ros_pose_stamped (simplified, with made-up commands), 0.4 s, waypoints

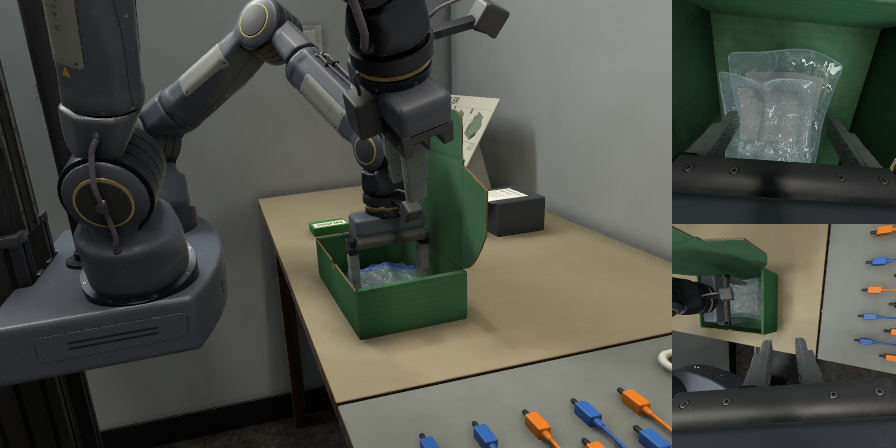R 370 -417 1057, 23 43 -87, 12 -90 -41, 25. L 433 -160 829, 0 1 -100, -100 0 0, 100. Base. Camera 179 -904 1173, 22 93 -29, 97 -25 -8
right_pose: {position: {x: 0.3699, y: -0.4169, z: 1.0570}, orientation: {x: -0.967, y: -0.031, z: -0.127, w: 0.217}}
right_gripper: {position: 0.0247}
left_pose: {position: {x: 0.4329, y: -0.1604, z: 0.8286}, orientation: {x: -0.708, y: 0.707, z: 0.003, w: 0.003}}
left_gripper: {position: 0.1005}
base: {forward: 0.0000, left: 0.0000, turn_left: 0.000}

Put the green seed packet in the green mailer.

right_pose: {position: {x: 0.3696, y: -0.4166, z: 1.0573}, orientation: {x: -0.967, y: -0.032, z: -0.127, w: 0.217}}
left_pose: {position: {x: 0.4240, y: -0.1347, z: 0.9147}, orientation: {x: -0.711, y: 0.703, z: -0.008, w: -0.009}}
base: {forward: -0.0001, left: 0.0000, turn_left: 0.000}
